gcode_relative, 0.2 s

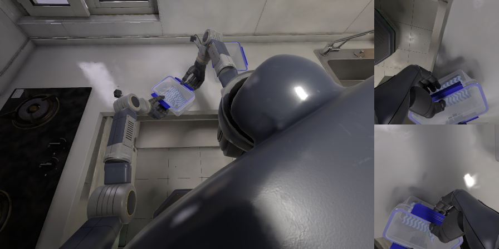R 482 -452 863, 17 89 -42, -7 -42 -91, 15, tips 14 31 123, 21 60 124, 5 62 123, -12 62 120, -27 68 109. L 486 -308 852, 14 -95 -28, 4 -28 96, 26, tips 16 -26 124, 21 -67 125, 4 -68 125, -13 -68 121, -27 -70 110. Camera 79 -51 1453, 34 -36 -87, -72 -69 0

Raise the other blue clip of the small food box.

T1 G91 G1 X-0.3 Y-2.2 Z1.6 A-5.4 B1.1 C0.2 S0.0
T1 M100 (little) 1.0 -1.0 0.3
T2 G91 G1 X0.0 Y0.0 Z0.0 A0.0 B0.0 C0.0 S10.7
